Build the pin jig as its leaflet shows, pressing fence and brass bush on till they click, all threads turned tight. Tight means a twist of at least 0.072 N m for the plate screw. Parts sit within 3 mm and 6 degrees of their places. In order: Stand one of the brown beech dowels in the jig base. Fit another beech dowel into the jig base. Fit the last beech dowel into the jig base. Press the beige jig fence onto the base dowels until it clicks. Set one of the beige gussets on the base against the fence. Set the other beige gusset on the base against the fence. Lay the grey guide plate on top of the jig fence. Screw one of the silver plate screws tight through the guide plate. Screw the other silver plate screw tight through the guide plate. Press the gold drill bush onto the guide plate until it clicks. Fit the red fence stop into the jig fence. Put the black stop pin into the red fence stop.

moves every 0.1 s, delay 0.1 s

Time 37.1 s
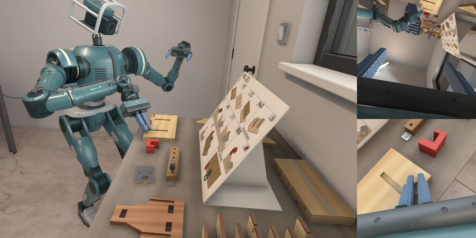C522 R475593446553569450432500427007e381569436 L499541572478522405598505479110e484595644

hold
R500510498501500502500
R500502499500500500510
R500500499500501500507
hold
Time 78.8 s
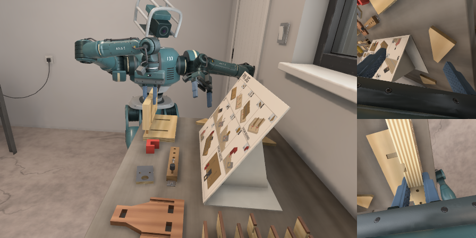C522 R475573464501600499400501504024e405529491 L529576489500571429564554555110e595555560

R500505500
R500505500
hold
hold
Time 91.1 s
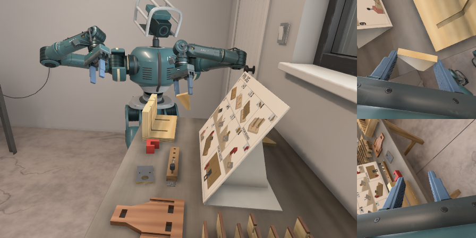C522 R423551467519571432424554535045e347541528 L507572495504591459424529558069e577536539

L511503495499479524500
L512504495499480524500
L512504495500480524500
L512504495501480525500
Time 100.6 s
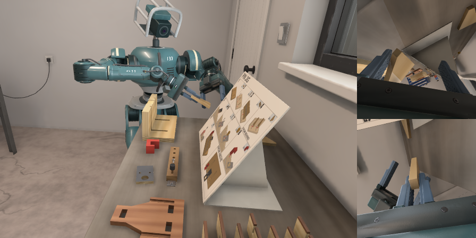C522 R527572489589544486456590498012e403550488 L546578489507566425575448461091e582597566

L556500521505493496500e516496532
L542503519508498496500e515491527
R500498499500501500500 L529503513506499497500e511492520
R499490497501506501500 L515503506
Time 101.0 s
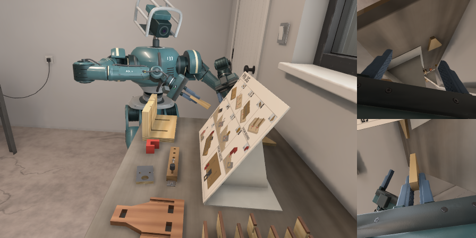C522 R525574490588546486453588498011e403549488 L568578496518570431577446466088e588595577

R496479495502513503500 L504501502501500500500
R493468492504521505500
R491461491505526506500
R489457491507528506500e518459506 L500500500
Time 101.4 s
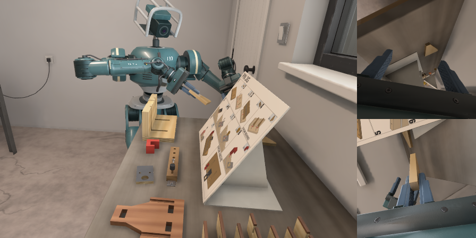C522 R524566487582551472450586511011e405544488 L570579497519571432576446465088e589594578

R486457491510528505500e516459509
R482459491513527504500e512463511
R480462492516525503500
R476466494519523503500
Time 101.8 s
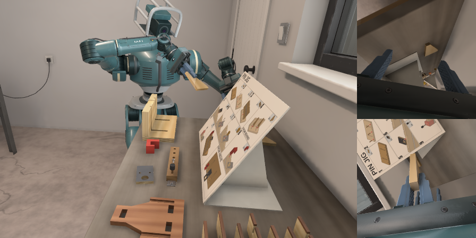C522 R517547484561562451455578543011e412527491 L571579497519571432577446465088e589594578

R472472495520521504500
R468481496521520505500
R466490496522519506500
R466503497523518507500
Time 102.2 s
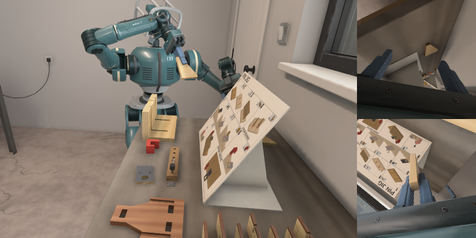C522 R505535483542579456472557577011e413518495 L571579497519571432577446465088e589594578

R466514499523517510500
R468523501522515513500e496505498
R471528502521514515500e497502499
R475530502518514515500e499496502
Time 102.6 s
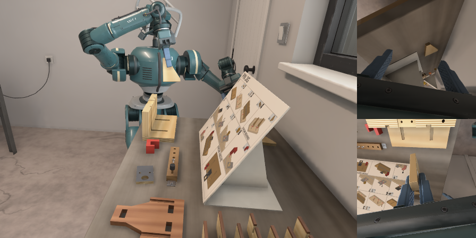C522 R489542483518597482491520598011e410519495 L570579497519571432577446465088e589594578

R480528502515512514500e500494503
R488525501509507509500e500499500
R495523500e498506497
R498514500501500501500e498506497
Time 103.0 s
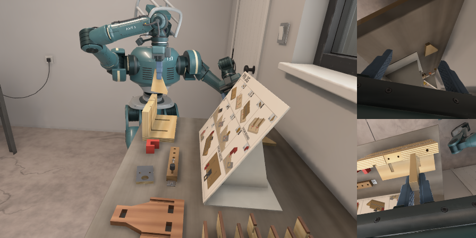C522 R482554484501600500503500600011e409519495 L571579497519571432577446465088e589594578

R500504500e500502499
hold
R501500500
hold
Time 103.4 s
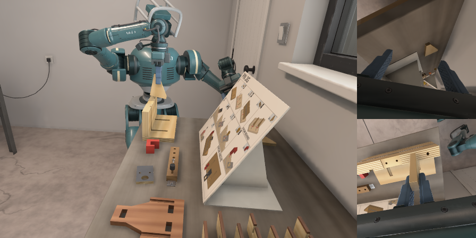C522 R482556484501600500503500600011e409520494 L570579497519571432577446465088e589594578

hold
hold
R501500500
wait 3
R502501500500500495500
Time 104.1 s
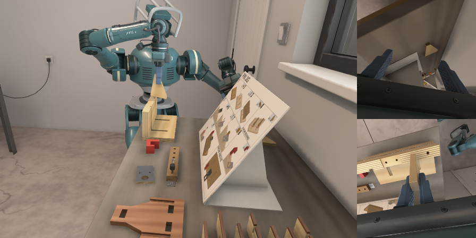C522 R482556484501600500503500600011e410520494 L570579497519571432577446465088e589594578

R504502500500500490500
R504502499500500488500
R504502499500500490500
R503503500500500494500
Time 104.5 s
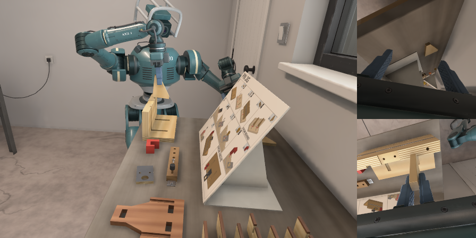C522 R483557483514599500503500600011e403523494 L570579497519571432577446465088e589594578

R501505501
R500507500
R500507500
R500504500
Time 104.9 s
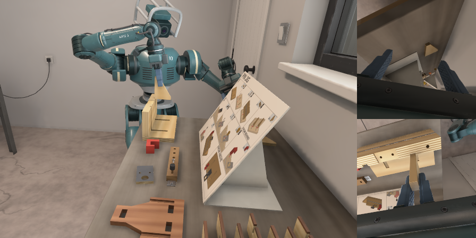C522 R484559483518598500503500600011e402524493 L570579497519571432577446465088e589594578

hold
R500500500
hold
R500502500
R500511500
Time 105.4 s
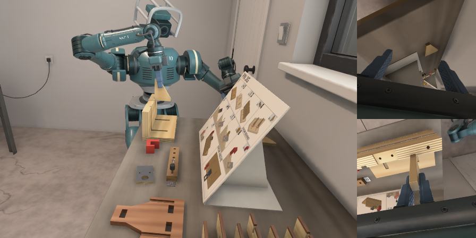C522 R484560483517598500503500600011e402525493 L570579497519571432577446465088e589594578

R500521500
R500527500e495510497
R500529500e496511497
R499529500e496512497
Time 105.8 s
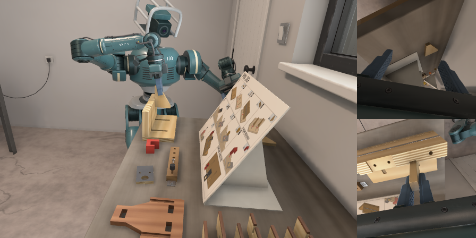C522 R484569483517598500503500600011e401528492 L570579497519571432577446465088e589594578

R500526500e497512497
R499520500e498509498
R499515500e497506499
R499512500
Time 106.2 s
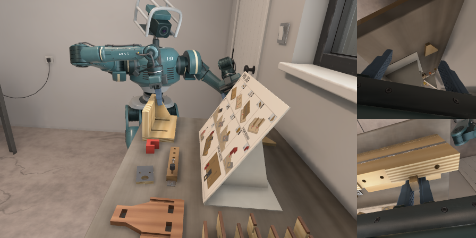C522 R484580483517598500503500600011e400534491 L570579497519571432577446465088e589594578

R499510500
R499508500
R500507500
R500505500
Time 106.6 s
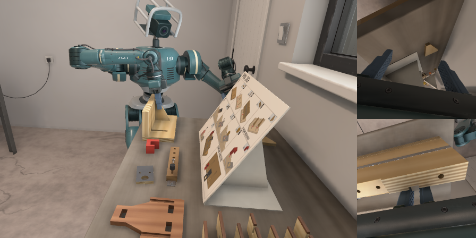C522 R484584483518598500503500600011e399535491 L571579497519571432577446465088e589594578

hold
hold
R500503501
R500502500500500501519
R500501500
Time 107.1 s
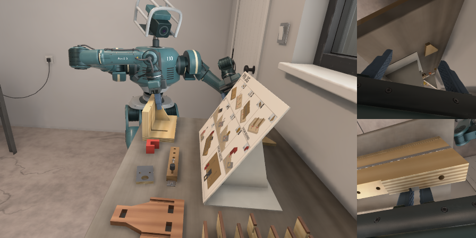C522 R483584483519598499503500600011e399535491 L570579497519571432576446465088e589594578

hold
hold
hold
hold
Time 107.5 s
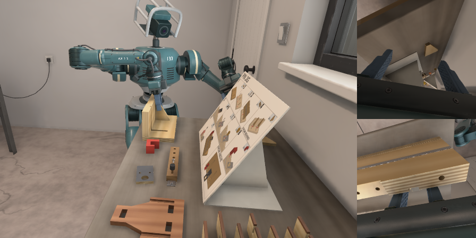C522 R483584483518598500503500600030e399535490 L571579497519571432577446465088e589594578

R499488500 L504503490500499503500
R499476500 L509506478500498507500
R499469499500501500500 L513509467500496511500
R501465498501504498503 L516511459500495513500
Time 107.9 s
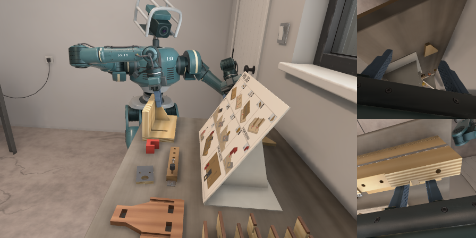C522 R483577483518598499503500600030e399532491 L573581491515572432581452466088e586596573

R507458493503512494500e501483505 L518512454500495515500
R513453487505520490500e503481506 L519512451499495516500
R519450482506525488500 L519512450499494517500
R523453477508526488503 L519511451499494516500
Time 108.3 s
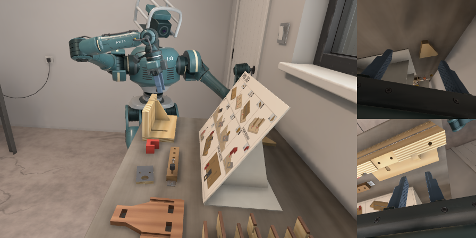C522 R486561480526597499520495598033e400526493 L579585473504575434591470472088e582595564

R529471471509526487500 L518510453499495515500e490485469
R532493467510526487500 L517510457500495514497
R529518469511524487500 L514508466500495511500
R524534476511522488500e501522492 L510505475499497508500
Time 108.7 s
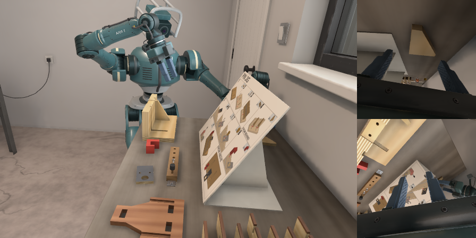C522 R497548468544590498553476581036e407524493 L586590452492575435597493479085e576589549

R517536483510517490500e498521493 L506502486499498504500
R510528490507512493500
R504516495503507496500
R501505499
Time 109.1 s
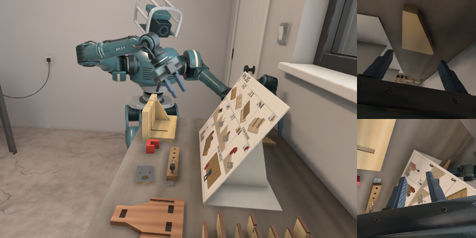C522 R505561460556583498567456560036e407533490 L588592445488575435598500482085e574585544

hold
R500501500
hold
hold
L500505491499500501500
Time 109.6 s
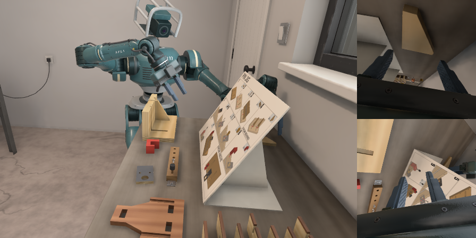C522 R505562459557582497568455558036e406534490 L588592445488575434598500482085e574586545

L499511482499501501500
L498517484
L499517491
L500512497
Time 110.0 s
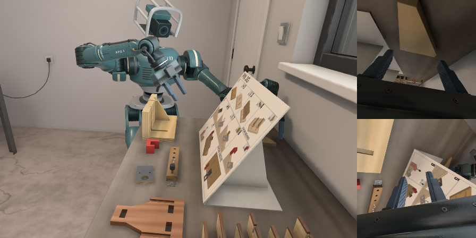C522 R505562459557582497568455558036e406534490 L588597439487574434598501481085e571585541

hold
hold
hold
L500500500500500500460
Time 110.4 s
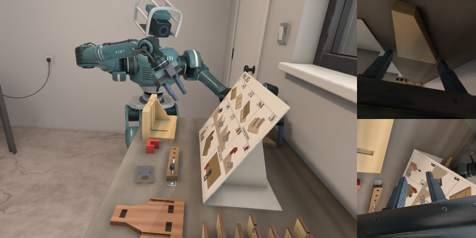C522 R505562459557582497568455558036e406534490 L588599439487574434598501481085e571585542

L500500500500500500460
L500500500500500500460
L500500500500500500460
L500500500500500500490
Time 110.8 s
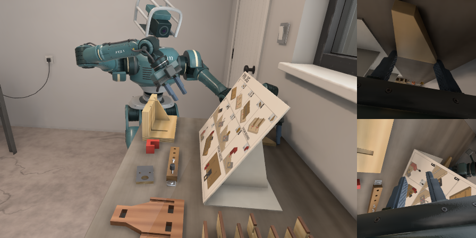C522 R505562459557582497568455558036e406534490 L588599439487574434598501481069e571585542

L500500500500500500490
L500500500500500500490
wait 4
L499489505
L496478512499502498500
L486475521496508490500
L475478530493514482500
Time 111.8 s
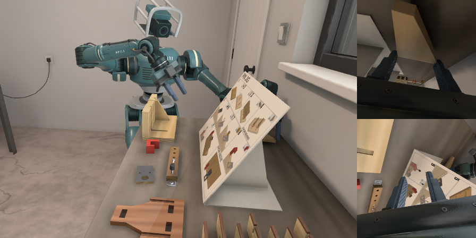C522 R505562459557582497568455558036e406534490 L587595441487573433598499480069e572586543

L467479535492517478500e512522534
L464479537491519477500e514516534
L463482536492520477500
L465486535493521477500
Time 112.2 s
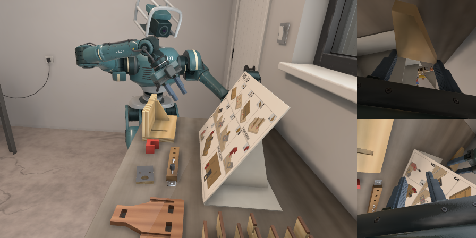C522 R505562459557582497568455558036e406534490 L575584456493567426586466462069e578594556

L471492531495523478500
L476497527498524479500
L479496521499524480500
L481493516498525480500
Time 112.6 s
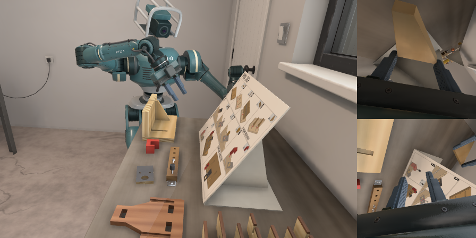C522 R505562459557582497568455558036e406534490 L563580471490562422554438443069e583596567

L483489511497525480500
L484487508496524480500
L484487506496524480500
L485489505497524480500
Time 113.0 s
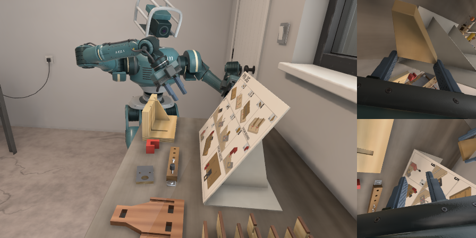C522 R505562459557582497568455558036e406534490 L554575477480562424503423437069e588590570

L484491504497525480500
L484492503497525480500
L484493503498524480500
L485493502498524480500
